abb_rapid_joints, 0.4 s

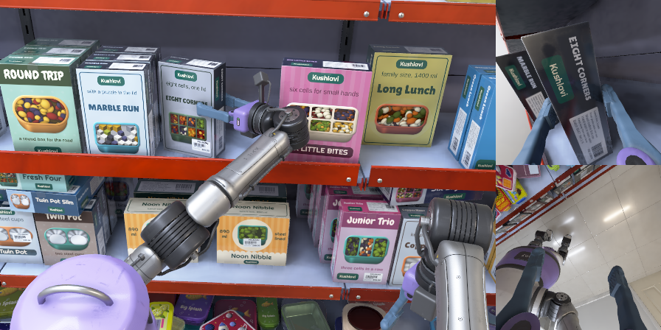R joints 163 29 -134 76 -34 109 -148, 410 -259 1383, 0 0 -100, 0 -100 0, 100. L joints 139 -21 145 37 129 -95 -110, 535 359 1539, -13 99 -3, 99 13 0, 69. Torso joints 258. Camera -137 -431 1944, 62 63 -47, 72 -69 3
T_ROB_R: MoveAbsJ [162.9,29.0,-133.9,76.4,-34.2,108.8,-148.2], vmax, fine, tool0;
T_ROB_R: g_MoveTo 100.0;
T_ROB_L: MoveAbsJ [139.4,-21.0,144.8,36.9,129.2,-95.4,-109.9], vmax, fine, tool0;
T_ROB_L: g_MoveTo 69.4;
Set_torso [257.7];

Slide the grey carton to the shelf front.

T_ROB_L: MoveAbsJ [135.6,-21.1,145.5,28.5,124.8,-107.1,-113.1], vmax, fine, tool0;
T_ROB_L: g_MoveTo 60.6;
